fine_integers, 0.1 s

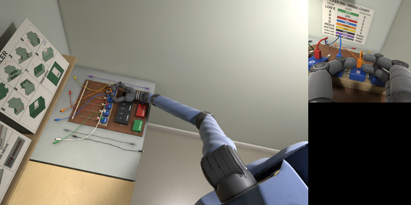R 177 -1141 76, 82 -57 -7, -55 -82 19, 16, tips 0 -20 158, 15 18 160, -15 18 160. Base. Camera 505 -137 1557, -32 -45 -83, -90 42 12
17693,-114052,7618,19314,-4089,17044,1594,0,-2020,15837,1517,1819,15991,-1517,1829,16032,0,0,0

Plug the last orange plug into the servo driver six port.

16515,-113275,8236,19313,-4090,17044,1586,0,-2013,15839,1517,1906,15970,-1517,1810,16039,-2,0,-3
